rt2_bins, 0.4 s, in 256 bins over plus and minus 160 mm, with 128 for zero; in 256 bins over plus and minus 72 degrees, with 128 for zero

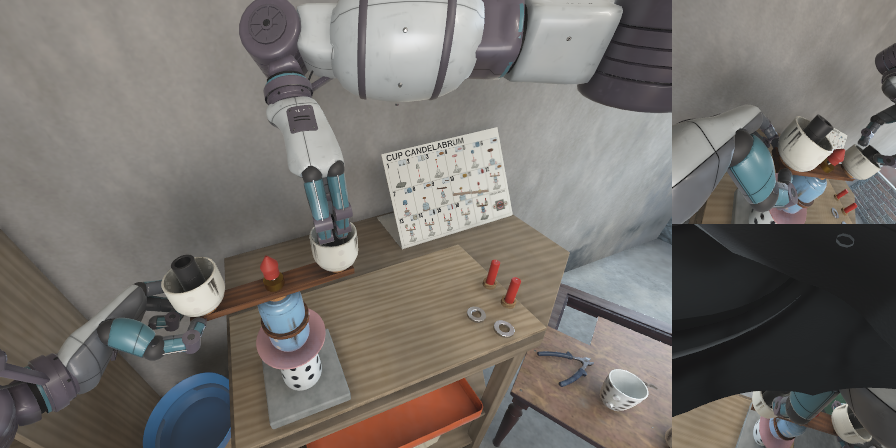R 692 -38 395, -4 -1 -100, -91 42 3, 33, tips 21 31 153, 33 85 154, 9 85 154. L 749 166 291, -25 -89 -37, -96 27 0, 19, tips 24 -30 134, 25 -84 136, 9 -55 78. Camera 374 142 652, 69 -41 -59, -57 -82 -10

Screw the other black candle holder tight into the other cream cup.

0 128 128 128 128 128 127 200 128 131 128 128 126 128 128 124 128 128 128 128 128 128 128 245 128 128 128 128 128 128 128 128 128
